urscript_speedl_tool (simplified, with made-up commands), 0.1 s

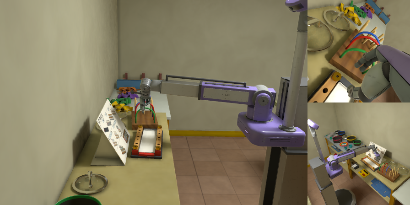R -61 633 1890, 1 100 0, -7 1 100, 43, tips 15 18 122, 24 76 123, 6 76 123, -8 31 79, -18 32 70. Base. Camera 1659, 1 29 96, 100 -2 0

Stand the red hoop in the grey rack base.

speedl(in_tool([-0.046, 0.259, -0.090, 0.00, 0.00, 0.00]), a=5)
rq_move(137)
set_thumb([0.000, 0.000, 0.000])
set_index([0.000, 0.000, 0.000])
set_middle([0.000, 0.000, 0.000])
set_ring([0.000, 0.000, 0.000])
set_little([0.000, 0.000, 0.000])
set_base([0.000, 0.000, 0.00])
